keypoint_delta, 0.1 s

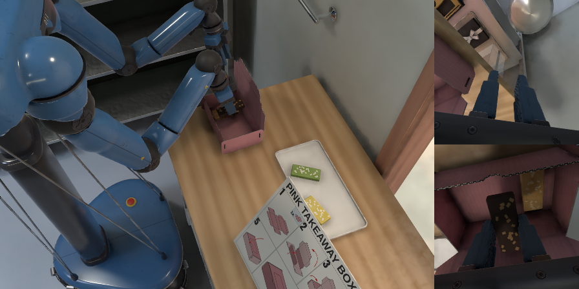R 6 1072 883, 25 96 9, -34 0 94, 33. L -6 1066 1095, 26 96 -12, 42 0 91, 25. Base. Camera 1178, -3 83 56, 100 3 0

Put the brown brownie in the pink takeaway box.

R511546503480504497483504489 L501500500 B500500500
